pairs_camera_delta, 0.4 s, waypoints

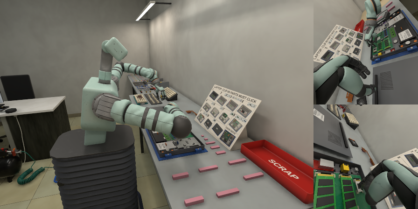R 148 126 1131, 16 84 52, 49 -52 70, 0, tips 18 37 67, 15 39 104, 5 37 63. L 29 -45 1291, 3 94 33, -75 -19 63, 26, tips 13 -20 104, 18 -59 105, 4 -59 105. Base. Camera 534, -3 -95 -32

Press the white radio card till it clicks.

R: position x=+12 y=+19 z=+12 rotation rx=+0.1 ry=+0.1 rz=-0.1 thumb thumb_x=+0 thumb_y=+0 thumb_z=+0 index index_x=+0 index_y=+0 index_z=+0 middle middle_x=+0 middle_y=+0 middle_z=+1 | L: position x=+0 y=+0 z=+0 grip=+1 thumb thumb_x=+0 thumb_y=+0 thumb_z=+0 index index_x=+0 index_y=+0 index_z=+0 middle middle_x=-1 middle_y=+0 middle_z=+0 | base forward=+0 left=+0 turn_left=+0.0
